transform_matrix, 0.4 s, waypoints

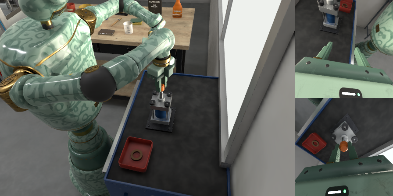R 457 3 205, 0 0 -100, 44 90 -1, 25. L 363 225 152, -1 -77 -64, -100 0 1, 70. Base. Camera 575 -636 795, -19 68 -71, 97 22 -5
right matrix: -0.897 0.443 -0.002 0.457 0.443 0.897 -0.005 0.003 0.000 -0.005 -1.000 0.205; gripper: 0.025
left matrix: 0.007 -1.000 -0.007 0.363 -0.643 0.001 -0.766 0.225 0.766 0.010 -0.643 0.152; gripper: 0.070
base: 0.000 0.000 0.000

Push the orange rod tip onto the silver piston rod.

right matrix: -0.897 0.443 -0.002 0.457 0.443 0.897 -0.005 0.003 0.000 -0.005 -1.000 0.188; gripper: 0.015
